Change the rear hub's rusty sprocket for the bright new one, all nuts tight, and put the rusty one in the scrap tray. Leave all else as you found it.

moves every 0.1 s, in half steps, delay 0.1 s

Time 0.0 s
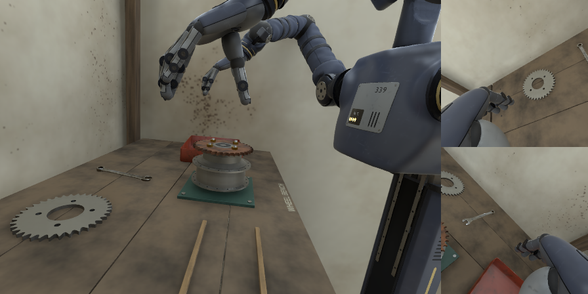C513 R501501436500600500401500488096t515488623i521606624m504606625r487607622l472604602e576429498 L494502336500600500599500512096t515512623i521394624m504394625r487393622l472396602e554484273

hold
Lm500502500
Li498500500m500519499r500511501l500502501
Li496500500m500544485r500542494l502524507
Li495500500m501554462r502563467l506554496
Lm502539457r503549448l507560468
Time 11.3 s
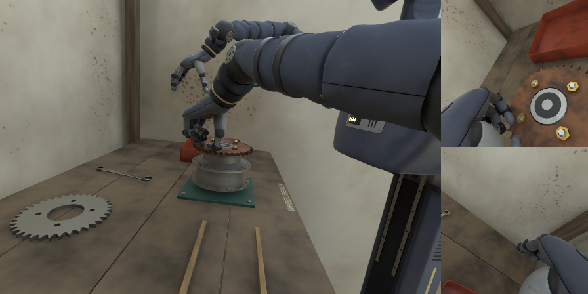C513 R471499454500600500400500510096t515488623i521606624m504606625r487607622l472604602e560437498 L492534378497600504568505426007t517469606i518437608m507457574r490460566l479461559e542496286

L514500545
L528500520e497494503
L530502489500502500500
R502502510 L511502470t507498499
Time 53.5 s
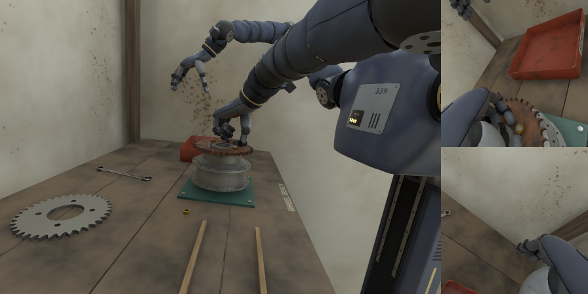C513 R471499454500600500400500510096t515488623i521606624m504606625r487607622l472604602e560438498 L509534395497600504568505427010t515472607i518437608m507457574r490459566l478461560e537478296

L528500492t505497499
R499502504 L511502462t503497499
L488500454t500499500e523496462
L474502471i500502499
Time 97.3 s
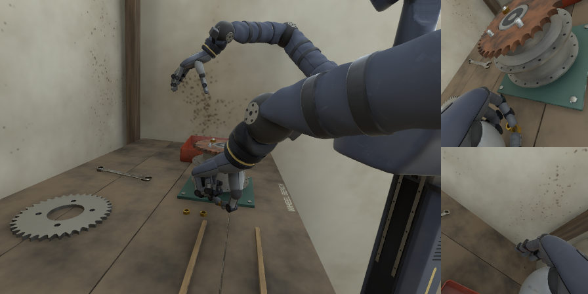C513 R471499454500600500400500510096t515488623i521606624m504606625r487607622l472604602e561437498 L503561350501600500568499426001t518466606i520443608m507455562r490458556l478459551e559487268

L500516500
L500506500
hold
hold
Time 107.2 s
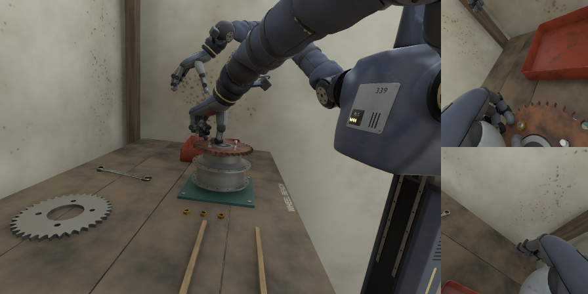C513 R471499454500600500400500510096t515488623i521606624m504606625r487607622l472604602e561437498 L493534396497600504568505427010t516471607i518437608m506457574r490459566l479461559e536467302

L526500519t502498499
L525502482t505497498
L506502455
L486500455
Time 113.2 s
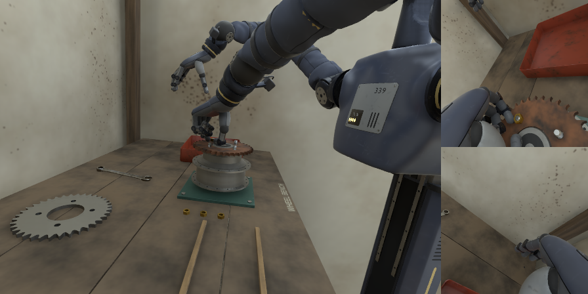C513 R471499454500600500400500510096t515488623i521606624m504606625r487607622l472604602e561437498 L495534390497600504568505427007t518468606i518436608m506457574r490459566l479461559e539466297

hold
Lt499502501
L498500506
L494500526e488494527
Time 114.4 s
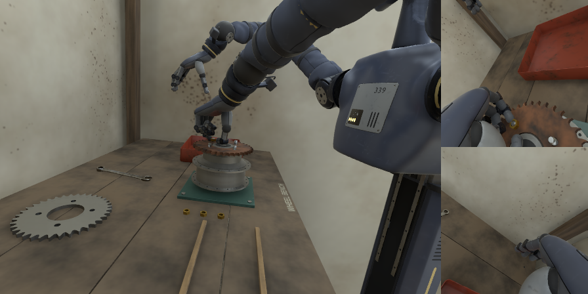C513 R471499455500600500400500510096t515488623i521606624m504606625r487607622l472604602e561437498 L495534392497600504568505426008t519468606i517435609m506457574r490459566l479461559e539466298

L485502537e483496540
L505502551
L522500536t499501501
L527500499t503497500
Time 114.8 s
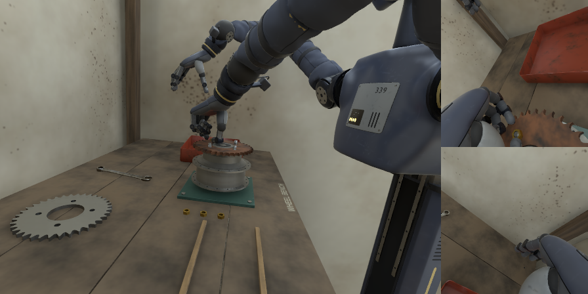C513 R471499454500600500400500509096t515488623i521606624m504606625r487607622l472604602e560437498 L496534398497600504568505427010t515472607i518437607m506457574r490459566l479461559e536465304

L516502464
L494502454
L476502463i500502500
L476502498e494500513
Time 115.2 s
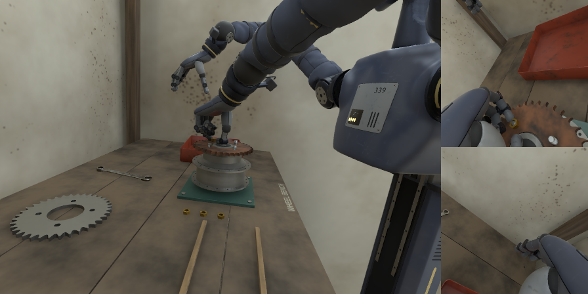C513 R471499454500600500400500510096t515488623i521606624m504606625r487607622l472604602e561437498 L494534391497600504568505427007t519468606i518436608m506457574r490459566l479461559e539466298

L484502539t499501500i500503499e482496544
L505502551t499501500i500501500
L522500536
L528500500
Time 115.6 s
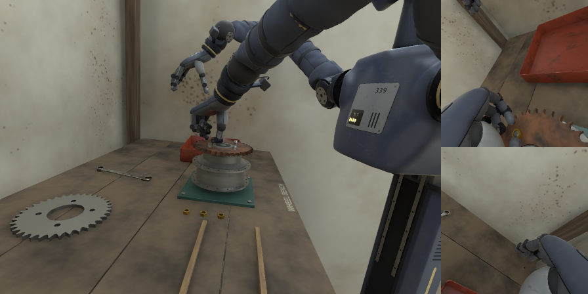C513 R471499454500600500400500509096t515488623i521606624m504606625r487607622l472604602e560437498 L495534397497600504568505427009t513471607i518437608m506457574r490459566l479461559e537465304

L520502470t505498499
L494502457
L476502460i500501499
L480502471i500505498
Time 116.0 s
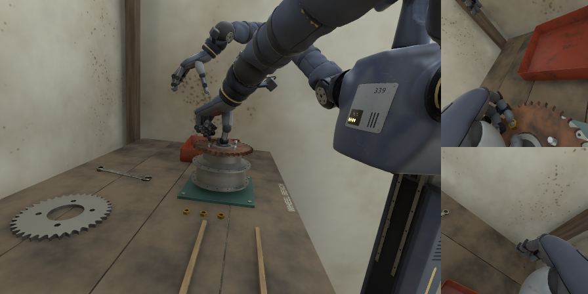C513 R471499455500600500400500510096t515488623i521606624m504606625r487607622l472604602e561437498 L495534392497600504567505426008t518469606i518435609m506457574r490459566l479461559e539465298

Lt499501501
Li500501500
hold
L499502504
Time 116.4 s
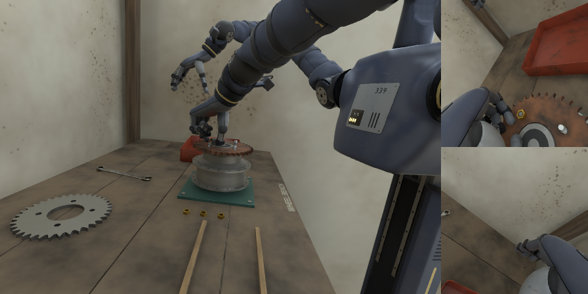C513 R471499454500600500400500510096t515488623i521606624m504606625r487607622l472604602e561437498 L494534390497600504568505427007t517469606i518437608m506457574r490459566l479461559e539466297

L492502525e488494527
L492502548
L505502551
L522500533
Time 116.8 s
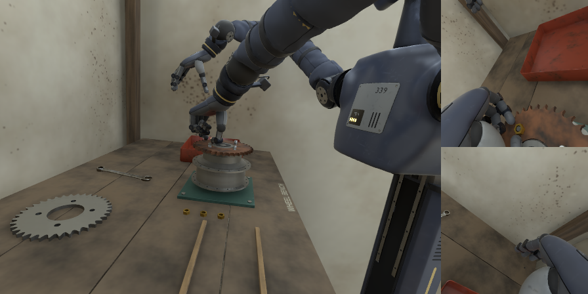C513 R471499454500600500400500509096t515488623i521606624m504606625r487607622l472604602e560437498 L494534397497600503568505427009t514470607i518437608m506457574r490459566l479461559e537465303

L527500502
L519502471t505499499
L494502457t503500500
L478502464e510500482
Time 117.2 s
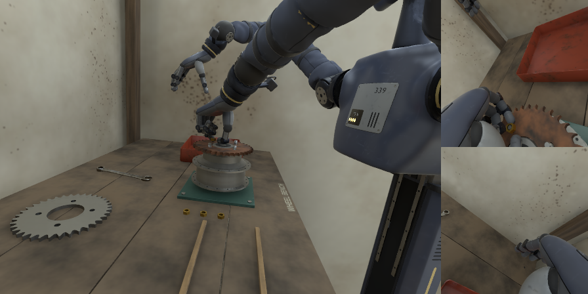C513 R471500455500600500400500510096t515488623i521606624m504606625r487607622l472604602e561437498 L497534394496600504567506426009t518469606i517433609m506457574r490459566l479461559e539465299

L477502499t499500500i500504498
L485502537
L503502549
L520500535
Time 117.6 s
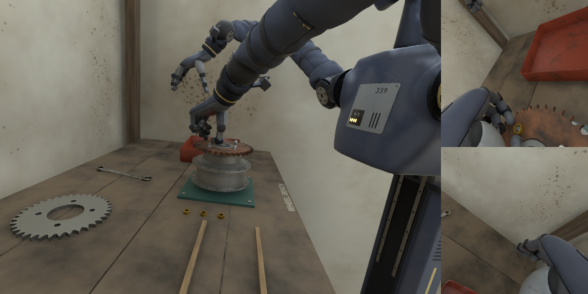C513 R471499454500600500400500509096t515488623i521606624m504606625r487607622l472604602e561437498 L494534397497600504568505427010t513472607i518437608m506457574r490459566l479461559e537465304

L527500499t504498500
L520502467t506497499e517494467
L494502454t503499500
L477502465
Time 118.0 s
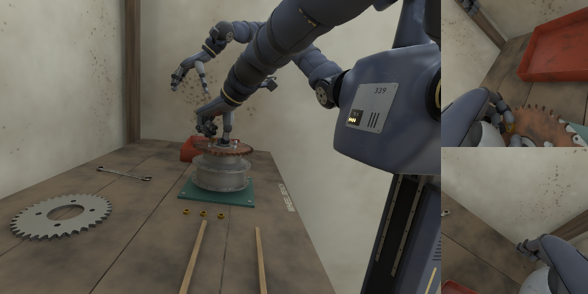C513 R471499455500600500400500510096t515488623i521606624m504606625r487607622l472604602e561437498 L497534394496600504567506426009t519469606i517433609m506457574r490459566l479461559e539464299

L474502500t499500500
L484500539
L505500551t498501501i500501500
L523500535e494490523
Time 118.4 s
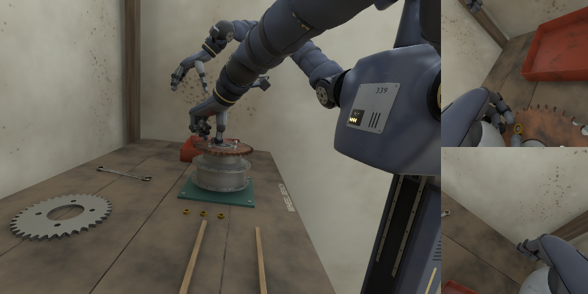C513 R471499454500600500400500509096t515488623i521606624m504606625r487607622l472604602e560437498 L494534397497600504568505427010t514471607i518436608m506457574r490459566l479461559e537465304

L527500499t503498500e508490491
L518502468t506497499e517496467
L494502457
L477502465
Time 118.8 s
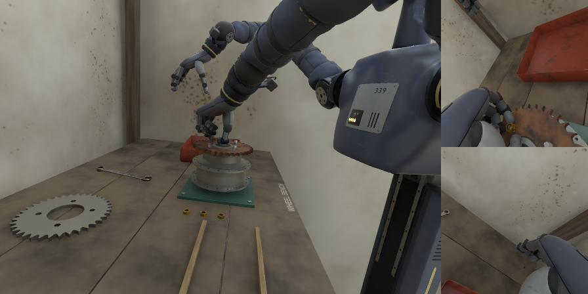C513 R471500455500600500400500510096t515488623i521606624m504606625r487607622l472604602e561437498 L497534394496600504567505426008t518468606i517433609m506457574r490459566l479461559e539464299

L476502498t500501500
L485502537
L505502551t499501501
L522500536t499501501
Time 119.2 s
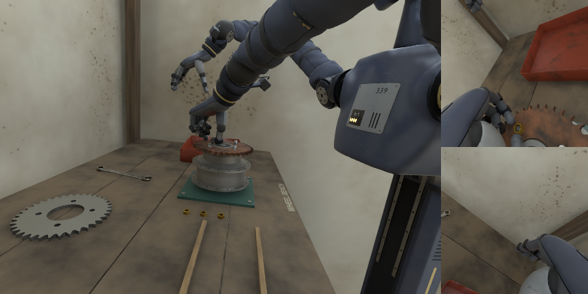C513 R471499454500600500400500509096t515488623i521606624m504606625r487607622l472604602e561437498 L494534397497600504568505427010t513471607i518436608m506457574r490459566l479461559e537465304

L528500500e506490492
L518502468t505498499e518492466
L493502455e518500463
L475502464e509504479
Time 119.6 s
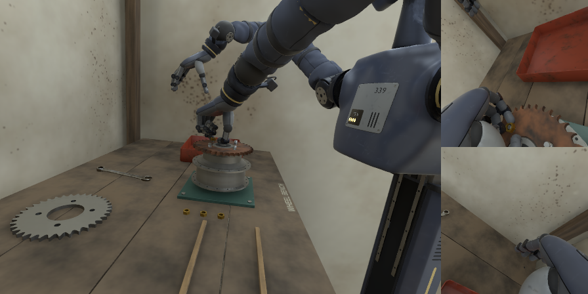C513 R471500455500600500400500510096t515488623i521606624m504606625r487607622l472604602e561437498 L497534394496600504567506426009t518469606i517433609m506457574r490459566l479461559e539464300

L474502497
L485500537
L505502551
L522500536
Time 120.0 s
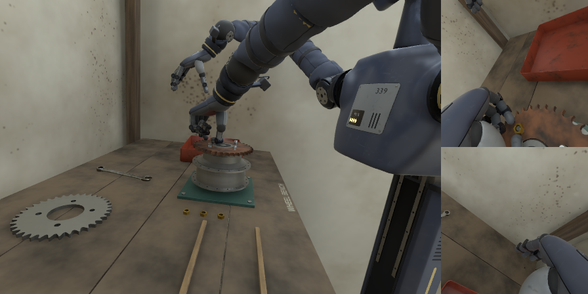C513 R471499454500600500400500509096t515488623i521606624m504606625r487607622l472604602e561437498 L494534397497600503568505427010t515472607i518436608m506457574r490459566l479461559e537464304

L528500500
L517502467t504497499e517494467
L494502454t501499500
L479500459
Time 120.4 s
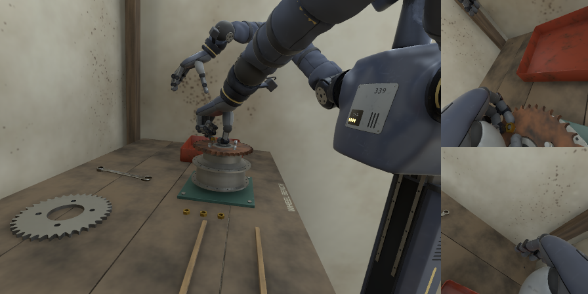C513 R471499455500600500400500510096t515488623i521606624m504606625r487607622l472604602e561437498 L497534393496600504568506426008t518468606i517433609m506457574r490459566l479461559e539463300

L483502473i501505498
Lt499502501i500501500
hold
hold
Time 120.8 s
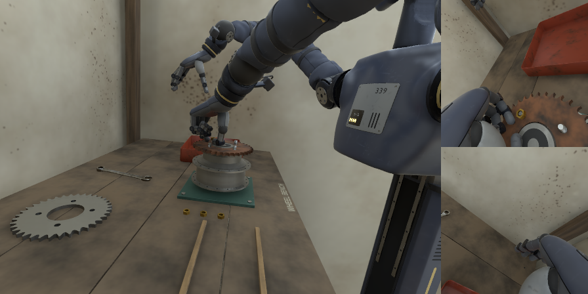C513 R471499454500600500400500510096t515488623i521606624m504606625r487607622l472604602e561437498 L494534390497600504568505427007t518468606i518436608m506457574r490459566l479461559e540464298

L497498510498498499500t499506502i500497500
L496496520498496499500t499506502
L502498525495492496500t499505501
L509500523494490495500
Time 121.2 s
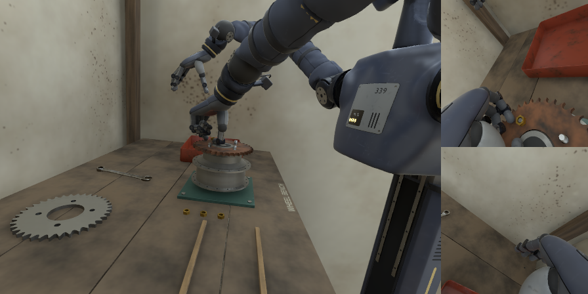C513 R471499454500600500400500510096t515488623i521606624m504606625r487607622l472604602e561437498 L494533393498600502570503429014t517474608i518434608m506457574r490459566l479461559e538463302

L509500515495494496500t500501499
Lt501499499
Lt501498499
hold
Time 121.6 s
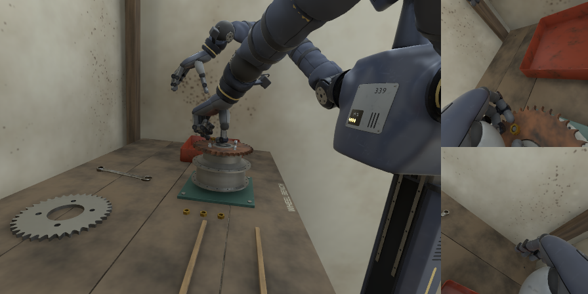C513 R471499454500600500400500510096t515488623i521606624m504606625r487607622l472604602e561437498 L495533395500600500572500431014t517474606i518433608m506457574r490459566l479461559e537462305

Lt500496500i500505500
Lt500495500
Li500506500
Li501506500
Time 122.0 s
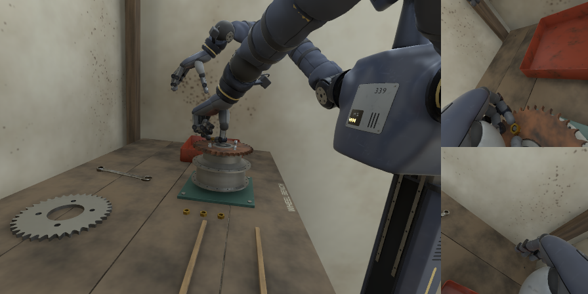C513 R471499454500600500400500510096t515488623i521606624m504606625r487607622l472604602e561437498 L495533395500600500572500431007t518469606i518438608m506457574r490459566l479461559e537462304

Lt500498500i501506499
Lt500498500i501506499
Lt500497500i500501499
Lt500500499i500501499
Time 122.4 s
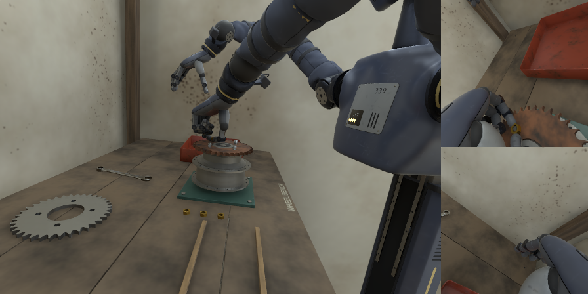C513 R471499454500600500400500510096t515488623i521606624m504606625r487607622l472604602e561437498 L495533395500600500572500431003t517467607i518442609m506457574r490459566l479461559e537462304

Lt501498498i501504497m500500499r500500499
Lt501495497i502508496m501500497r500500497l500500498
L500500500500498500500t501493497i502510495
L502496501500490500500m500500497r500500497l501500497
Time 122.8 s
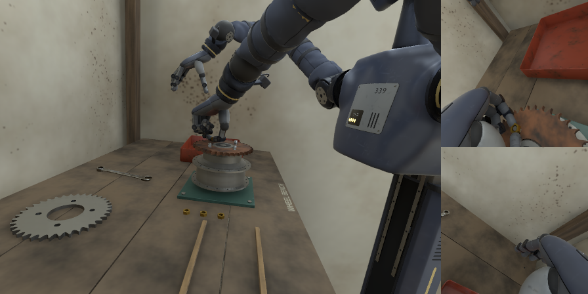C513 R471499454500600500400500510096t515488623i521606624m504606625r487607622l472604602e561437498 L495534395500600500573500432001t518466605i520443608m507457571r491460563l479461557e537462305

L503494500500482500500t501493497i501509496m500500497r499500497
L501492498500480500500t500495498i500506497m500500497l501499497
L501490498500482500500t501497499i500506498m500500497r500500497e504482511
L501488498500488500500i500505497m500500497l500500498
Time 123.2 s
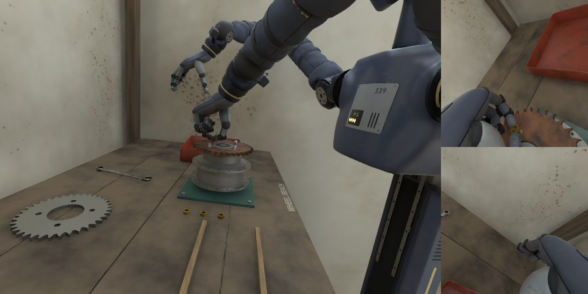C513 R471499454500600500400500510096t515488623i521606624m504606625r487607622l472604602e561437498 L495532395501600500581500442001t518466606i519443608m507457568r490460560l479460555e538459306

L501488498t501498499m500500497r500499497l500500498
L501486496t500498499i501505497m500499498l500499498
L503484490500502500500
L511484470500506500500
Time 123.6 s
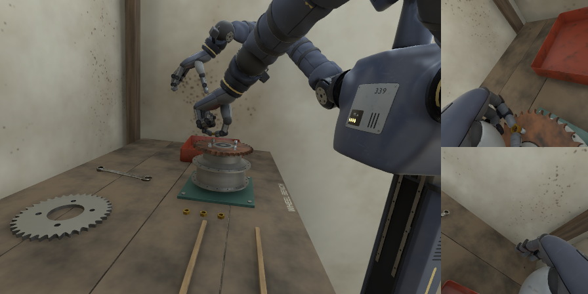C513 R471499454500600500400500510096t515488623i521606624m504606625r487607622l472604602e561438498 L496529394501600500582500443002t518466606i518443608m506456565r490459558l479460552e539457305

L519486451500510500500
L526494431500514500500e537500430
L532500417500516500500e547504417
L534502411500516500500e554514412
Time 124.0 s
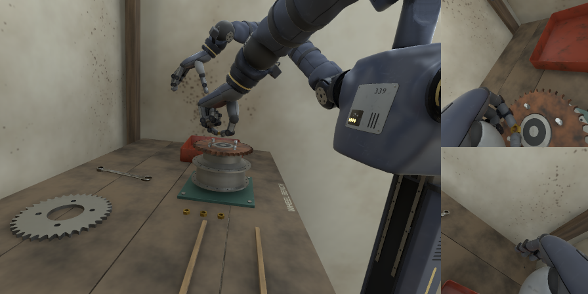C513 R471499454500600500400500510096t515488623i521606624m504606625r487607622l472604602e561438498 L501528380500600500576500435002t518466606i519443608m506456565r490459558l479459552e547458291

L533506413500516500500t500497498r500499500l500499500e557522415
L532514417500514500500t500496498i501506497m500499499r500499499e558528423
L528526425498512499500t500495498i501507497l500499499e553530435
L522544435t500498499i501505498r499499499e542536449
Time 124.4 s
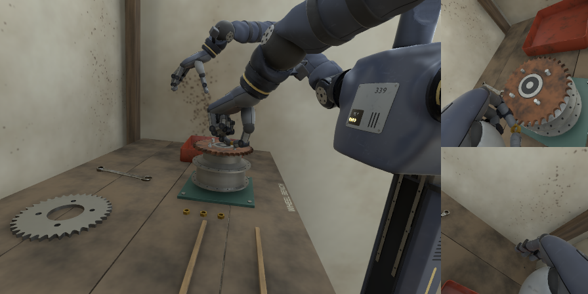C513 R471499454500600500400500510096t515488623i521606624m504606625r487607622l472604602e561437498 L508531361500600500569500428002t518466606i518443608m506455564r490458557l478458552e559463274

L516562443498504499500e532538461
L511574455e520538472
L508580465r500500501l500500501
L505584478
